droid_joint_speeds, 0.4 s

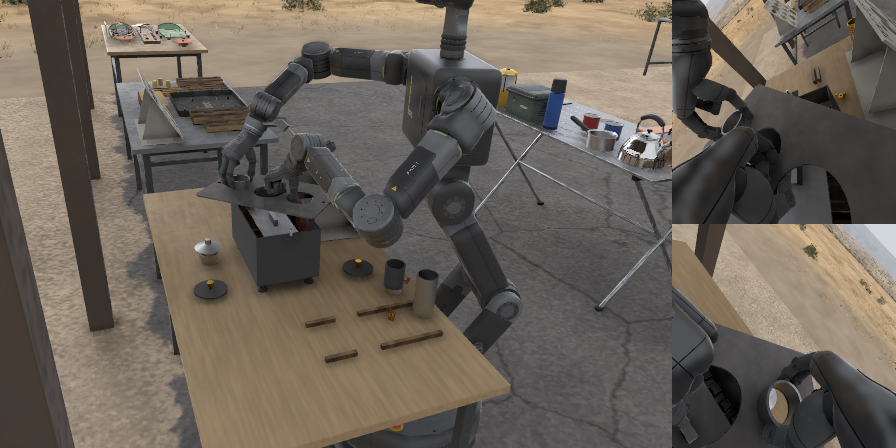R joints 90 32 -106 91 69 -42 34, 543 -68 255, 0 -2 -100, 80 60 -1, 47, tips 16 16 124, 25 78 125, 7 79 125, -10 43 56, -22 42 51. L joints 45 27 -59 110 43 -71 16, 421 2 219, 0 -1 -100, -64 77 -1, 0, tips 19 -42 107, 19 -51 108, 7 -45 63, -10 -43 56, -22 -42 51. Torso joints 381. Base. Camera 484 1430 883, -13 -88 -45, -99 12 4

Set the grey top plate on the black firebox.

[0.00, 0.07, 0.02, 0.23, -0.39, -0.28, 0.67, 0.66, 0.000, 0.000, 0.000, 0.000, 0.000, 0.000, 0.000, 0.000, 0.000, 0.000, 0.000, 0.000, 0.000, 0.000, 0.000, 0.07, 0.07, -0.01, -0.12, 0.39, 0.13, -0.51, 1.00, 0.000, 0.000, 0.000, 0.000, 0.000, 0.000, 0.000, 0.000, 0.000, 0.000, 0.000, 0.000, 0.000, 0.000, 0.000, 0.000, 0.000, 0.000, 0.000]
